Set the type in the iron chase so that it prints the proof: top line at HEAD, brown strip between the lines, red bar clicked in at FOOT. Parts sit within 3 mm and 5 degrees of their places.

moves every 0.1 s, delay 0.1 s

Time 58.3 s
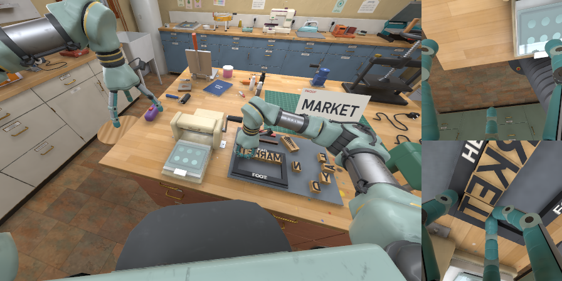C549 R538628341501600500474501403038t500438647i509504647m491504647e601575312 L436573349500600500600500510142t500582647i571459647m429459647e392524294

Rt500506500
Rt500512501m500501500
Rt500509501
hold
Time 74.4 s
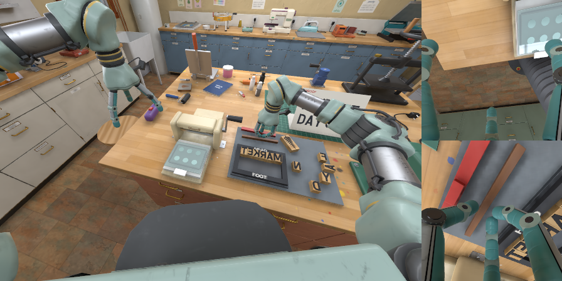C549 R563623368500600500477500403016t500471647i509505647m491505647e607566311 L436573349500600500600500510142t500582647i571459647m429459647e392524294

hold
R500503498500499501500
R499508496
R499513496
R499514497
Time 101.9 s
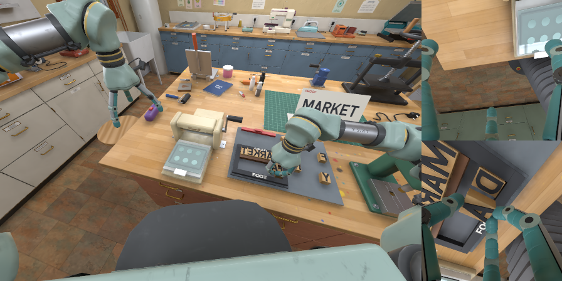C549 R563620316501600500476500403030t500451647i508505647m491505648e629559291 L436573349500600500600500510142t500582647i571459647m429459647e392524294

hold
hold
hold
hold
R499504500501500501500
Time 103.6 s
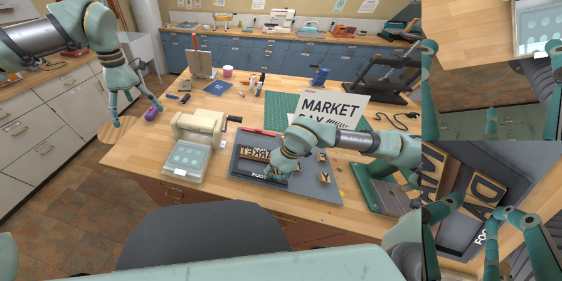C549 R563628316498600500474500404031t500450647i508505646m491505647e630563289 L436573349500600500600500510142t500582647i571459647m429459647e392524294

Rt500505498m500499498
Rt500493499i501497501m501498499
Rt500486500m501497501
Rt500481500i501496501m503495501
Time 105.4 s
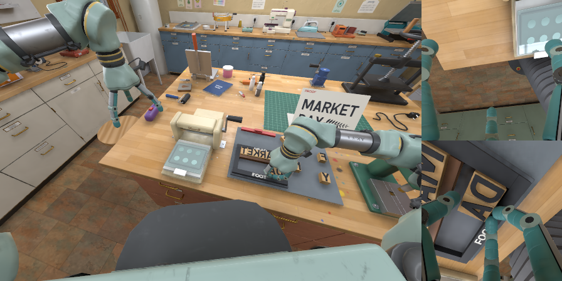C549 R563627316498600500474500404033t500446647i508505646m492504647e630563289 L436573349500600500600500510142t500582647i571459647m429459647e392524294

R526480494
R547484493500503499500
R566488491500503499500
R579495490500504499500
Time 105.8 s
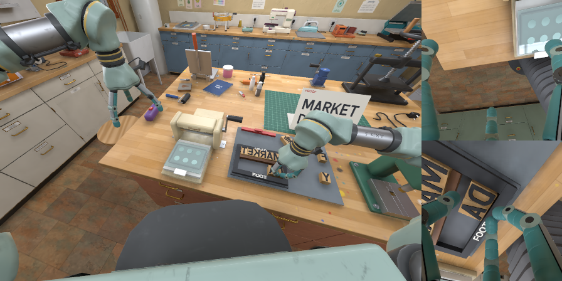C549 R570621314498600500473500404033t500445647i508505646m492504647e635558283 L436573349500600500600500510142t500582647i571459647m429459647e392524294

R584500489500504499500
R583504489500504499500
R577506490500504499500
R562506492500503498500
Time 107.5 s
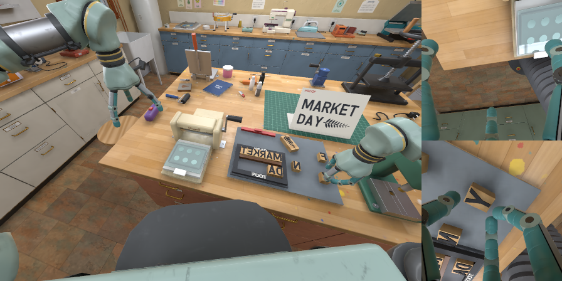C549 R616623310500600500466500406033t500445647i508505646m492504647e646551247 L436573349500600500600500510142t500582647i571459647m429459647e392524295

hold
R500504499
R501509498500500501500
R501513498
R501513498
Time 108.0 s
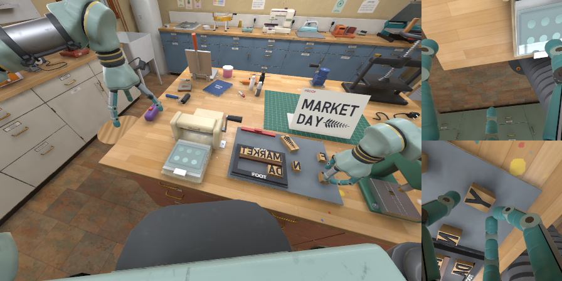C549 R616624310500600500466500406033t500445647i508505646m492504647e646551248 L436573349500600500600500510142t500582647i571459647m429459647e392524295

R500511499
R500508500
R499504500
hold
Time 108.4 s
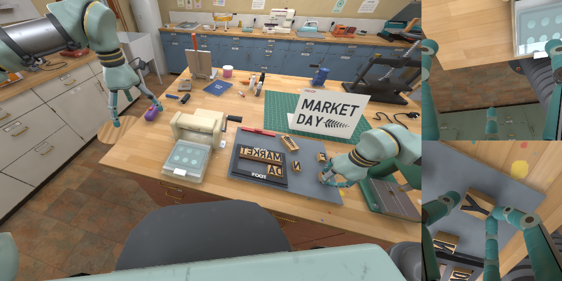C549 R616629310499600500466500406033t500445647i508505646m492505647e646552248 L436573349500600500600500510142t500582647i571459647m429459647e392524295

hold
hold
Rt500506500
hold
hold
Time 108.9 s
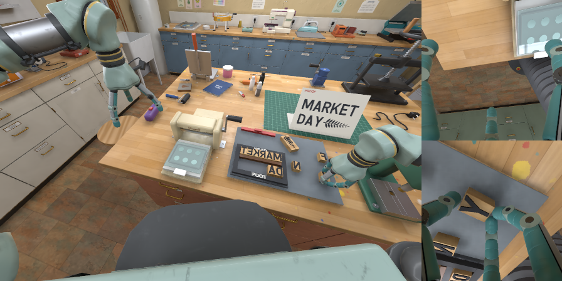C549 R616629310499600500466500406032t500448647i508505646m492505647e646552248 L436573349500600500600500510142t500582647i571459647m429459647e392524295

Rt500505499
Rt500506499m500500499
Rt500507499
Rt500507498i501497500m499499498
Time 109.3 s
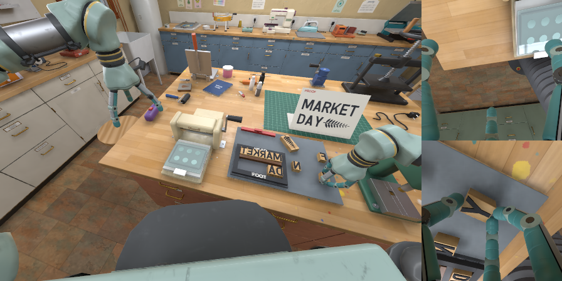C549 R616629310499600500466500406030t500451646i508506647m492506647e646552248 L436573349500600500600500510142t500582647i571459647m429459647e392524295

Rt500507499i501496500m499497498
Ri501494500m499496499
hold
hold
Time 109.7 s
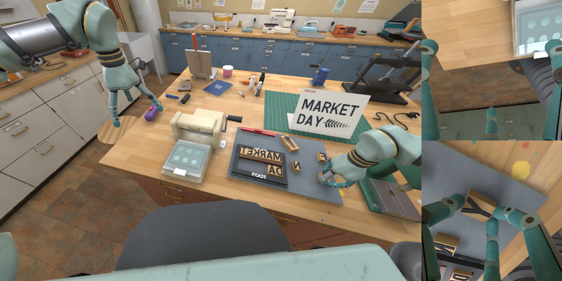C549 R616629310499600500466500406030t500452646i509506647m491506646e646552248 L436573349500600500600500510142t500582647i571459647m429459647e392524295

R499489499
R498479499
R492472500
R482471501
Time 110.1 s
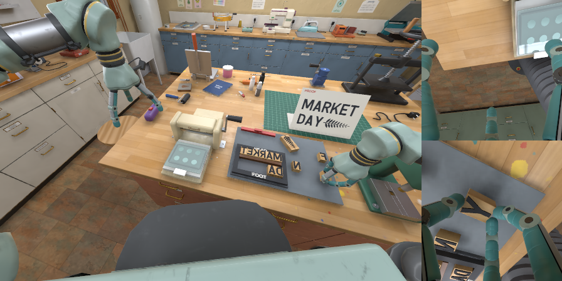C549 R616627310499600500466500406030t500451646i509505648m491506646e646551248 L436573349500600500600500510142t500582647i571459647m429459647e392524295

R463477504500499500500
R444482508500498500500
R429490511500497500500
R421495512500496500500e482509569
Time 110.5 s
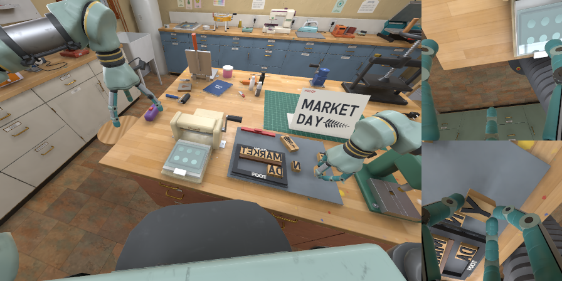C549 R603619312499600500467500406030t500451646i509505648m491506646e645552253 L436573349500600500600500510142t500582647i571459647m429459647e392524295

R418498511500496500500e474510575
R417500511500496500500
R419501510500496501500
R423503509500497501500
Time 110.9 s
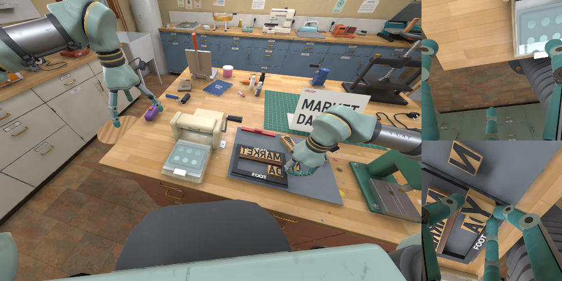C549 R576618316500600500471500404030t500451646i509505648m491506646e638555276 L436573349500600500600500510142t500582647i571459647m429459647e392524294

R438503507500497501500
R456502505
R476501502
hold
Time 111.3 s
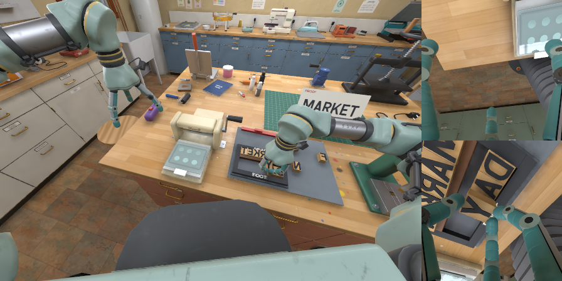C549 R558620318499600500474500403030t500451646i509505648m491506646e625560296 L436573349500600500600500510142t500582647i571459647m429459647e392524294

hold
R500499499
hold
hold
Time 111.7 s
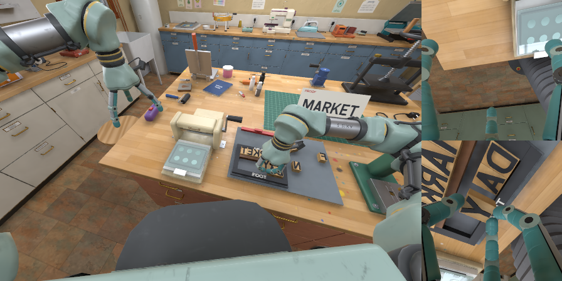C549 R555620319499600500474500403030t500451646i509505648m491506646e623560298 L436573349500600500600500510142t500582647i571459647m429459647e392524294

hold
hold
R501499499
hold
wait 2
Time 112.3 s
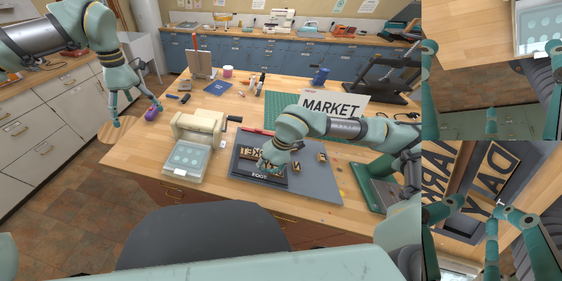C549 R555620319499600500474500403030t500451646i509505648m491506646e623561298 L436573349500600500600500510142t500582647i571459647m429459647e392524294

hold
R498505498499500496500
R497511497497500492500
R497516497
R498516498498500495500
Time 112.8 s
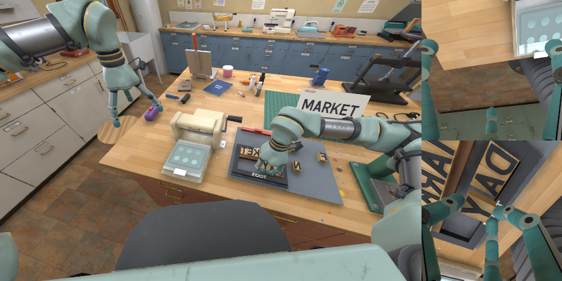C549 R555622318504600498474499403030t500451646i509505648m491506646e621561300 L436573349500600500600500510142t500582647i571459647m429459647e392524294

R500513498
R501509498
R502504498
R503501498
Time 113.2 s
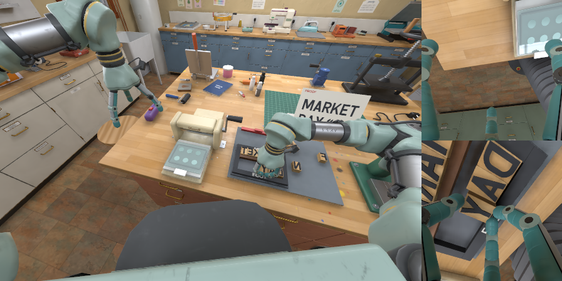C549 R555627318507600497474499403030t500451646i509505648m491506646e619563302 L436573349500600500600500510142t500582647i571459647m429459647e392524294

R502500499
hold
R500499499
Rt500500501i499499499m501499501
Ri499499498m501498502
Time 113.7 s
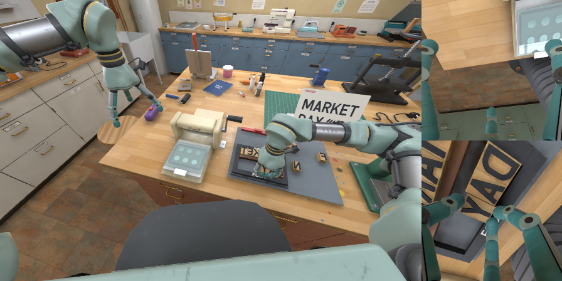C549 R556627318507600497474499403030t500451646i509505648m491506646e620564301 L436573349500600500600500510142t500582647i571459647m429459647e392524294

Rt500500502i499498497m502497502
Rt500495500i499498497
Rt500493499m500497500
Rt500492498i500499500m499498499
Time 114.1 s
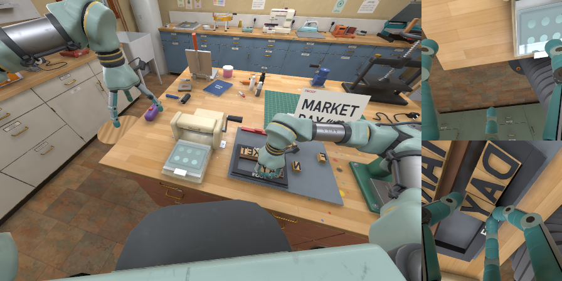C549 R556627318506600497474499403030t500448648i508505645m493505648e620563301 L436573349500600500600500510142t500582647i571459647m429459647e392524294

Rt500498498i500500501m496500498
Rt500503500i501501502m493503500
Rt500507500m495504499
Rt500504501i500501501m500502500
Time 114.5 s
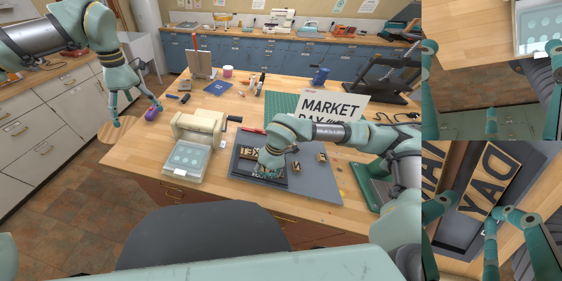C549 R556628318507600497474499403035t500443646i508504646m490503646e620564301 L436573349500600500600500510142t500582647i571459647m429459647e392524294

Rm503502501
Rt500499500m503500500
Rm503499500
Rm503498500
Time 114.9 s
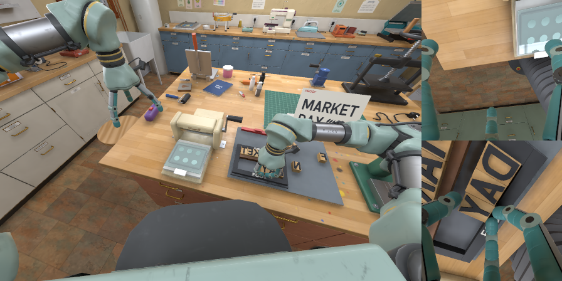C549 R556627318507600497474499403033t500447646i509505647m490506647e620563301 L436573349500600500600500510142t500582647i571459647m429459647e392524294

Rm501499500
hold
Rm498500500
R500498499
R500492498m499500500
R501486498500498500500
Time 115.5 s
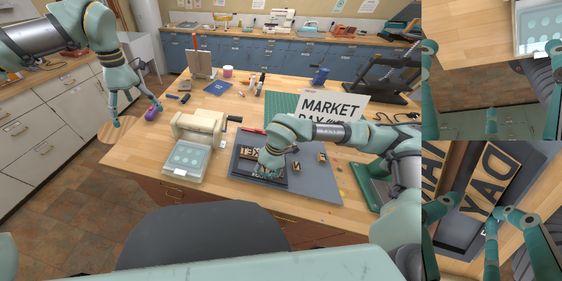C549 R556627318507600497474499403033t500446646i509505647m491505646e620564301 L436573349500600500600500510142t500582647i571459647m429459647e392524294

R507481504500491501500
R515480513500481501500
R529483526500465501500t500499500
R539488537500452501500
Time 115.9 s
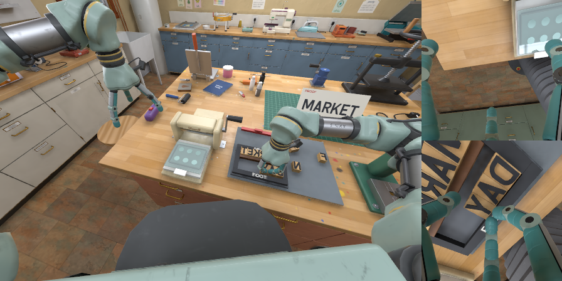C549 R558623319506600498482499402033t500446646i509505647m491505646e621560300 L436573349500600500600500510142t500582647i571459647m429459647e392524294

R547493543500444502500e518475481
R549496545500442502500
R549497544500442502500
R548498544500442502500
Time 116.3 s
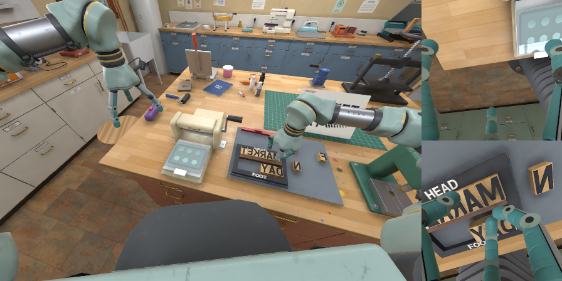C549 R572620333504600500539498408033t500446646i508505647m491505646e627552294 L436573349500600500600500510142t500582647i571459647m429459647e392524294

R547499544500443501500
R546500543500443501500
R545502542499444501500
R545505541499445501500
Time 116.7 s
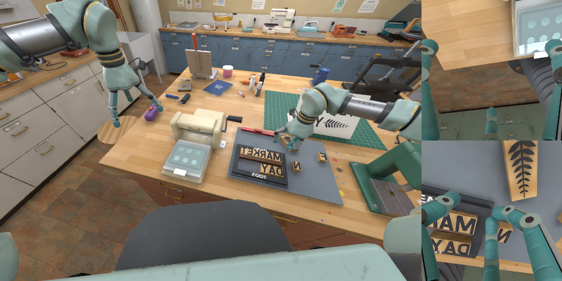C549 R587620348501600501587499451033t500446646i508505647m491505646e629549291 L436573349500600500600500510142t500582647i571459647m429459647e392524294

R542506540499448500500
R534506532500457500500
R524504522500469499500
R513502511500482500500
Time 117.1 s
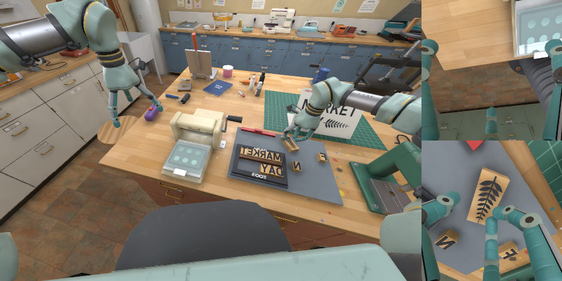C549 R603623363500600500599500513033t500446646i508505647m491505646e625549296 L436573349500600500600500510142t500582647i571459647m429459647e392524294

hold
hold
hold
hold
R499498499
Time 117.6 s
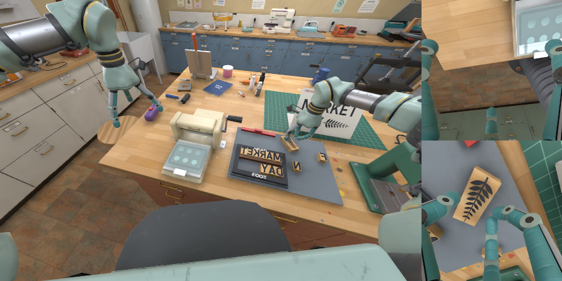C549 R605623365500600500597500524033t500446646i508505647m491505646e624549298 L436573349500600500600500510142t500582647i571459647m429459647e392524294

hold
hold
R498497499
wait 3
R499499498
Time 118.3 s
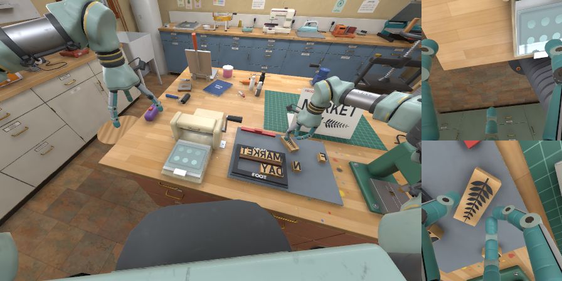C549 R605623365500600500597500524033t500446646i508505647m491505646e624549298 L436573349500600500600500510142t500582647i571459647m429459647e392524294

R499504495
R498509492
R499513492
R499514495
R499512497
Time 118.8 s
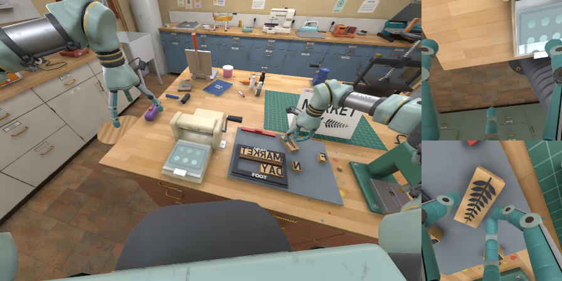C549 R604626363500600500597500524033t500446646i508505647m491505646e624550297 L436573349500600500600500510142t500582647i571459647m429459647e392524294

R498508499
hold
hold
hold
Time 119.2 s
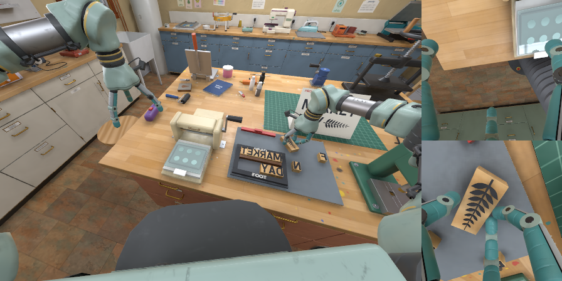C549 R604629363500600500597500524033t500446646i508505647m491505646e624552297 L436573349500600500600500510142t500582647i571459647m429459647e392524294

Rt500506500
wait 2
Rt500504500
Rt500506501
Rt500507501i500499500m501499500
Rt500508501i501498500
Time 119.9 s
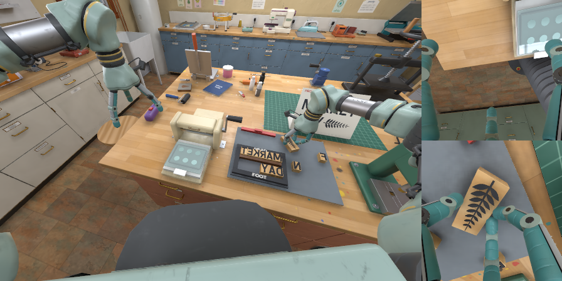C549 R604630363500600500597500524031t500451647i508506647m491506647e624552297 L436573349500600500600500510142t500582647i571459647m429459647e392524294

Rt500508500i501497500m501498500
Rt500508499i501496500m501497500
hold
R500499499501500499500
hold
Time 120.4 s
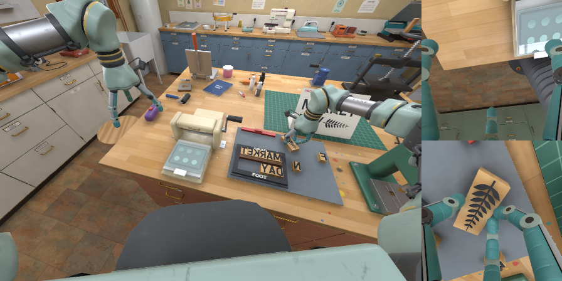C549 R604629363500600500597500524030t500452647i509506647m492506648e624552297 L436573349500600500600500510142t500582647i571459647m429459647e392524294

hold
hold
R499490499
R498480498500501500500
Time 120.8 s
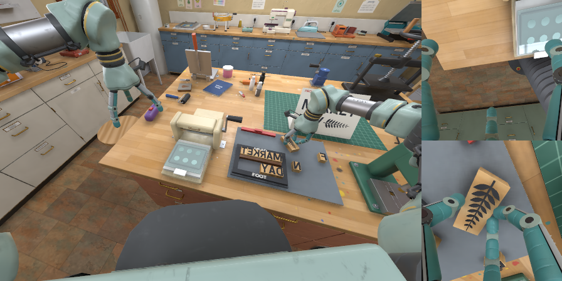C549 R604629363500600501597500524030t500452647i509506647m492506648e624552297 L436573349500600500600500510142t500582647i571459647m429459647e392524294

R494471495500505500500
R487470490500512500500
R472475482500524500500
R459482474500536500500
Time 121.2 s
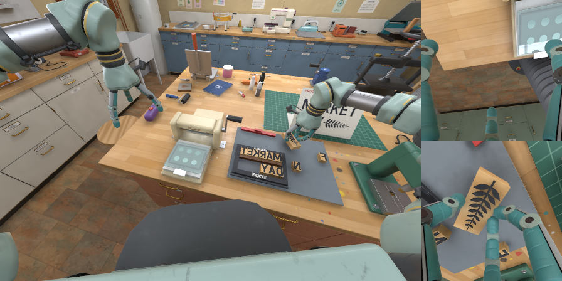C549 R603623362500600501598500519030t500452647i509506648m492506648e625549295 L436573349500600500600500510142t500582647i571459647m429459647e392524294

R449490467500546500500
R444495464500551500500
R441498462500554501500
R440498462500555501500
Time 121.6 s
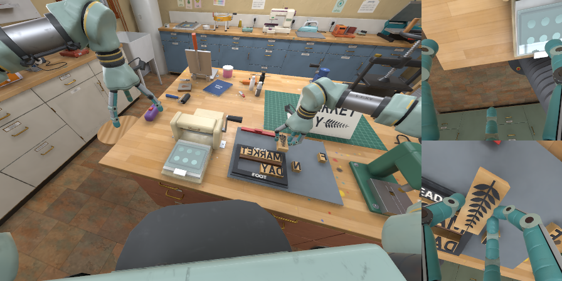C549 R588618353501600501596499473030t500452647i509506648m492506648e627548294 L436573349500600500600500510142t500582647i571459647m429459647e392524294

R439498461500556501500
R439499461500556500500
R439500461500557500500e478511524
R440501461500557500500
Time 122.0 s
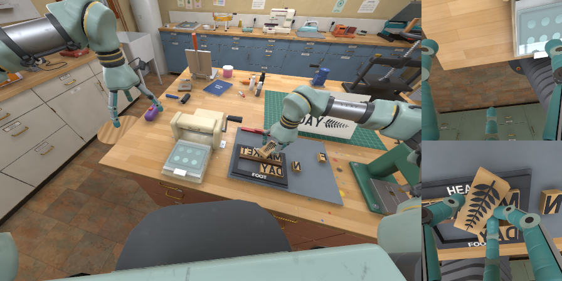C549 R566618338501600501555500417030t500452647i509506648m492506648e624551297 L436573349500600500600500510142t500582647i571459647m429459647e392524294

R441502462500556501500
R444503464500553501500
R454503470500543501500
R467503478500531501500
